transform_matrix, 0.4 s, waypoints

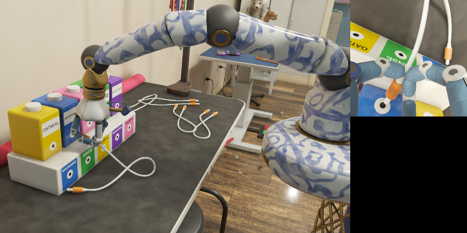R 702 -57 107, 8 -3 -100, 45 89 1, 1, tips 0 -14 132, 2 2 133, -7 5 132. Base. Camera 526 802 582, -6 -91 -40, -100 4 7
matrix: -0.890 0.449 0.082 0.702 0.448 0.893 -0.028 -0.057 -0.086 0.011 -0.996 0.107; gripper: 0.001; thumb: 0.000 -0.014 0.132; index: 0.002 0.002 0.133; middle: -0.007 0.005 0.132
base: 0.000 0.000 0.000

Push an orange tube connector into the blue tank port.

matrix: -0.889 0.450 0.087 0.702 0.449 0.893 -0.030 -0.057 -0.091 0.013 -0.996 0.098; gripper: 0.024; thumb: 0.000 0.008 0.114; index: -0.026 -0.015 0.097; middle: 0.020 -0.011 0.101
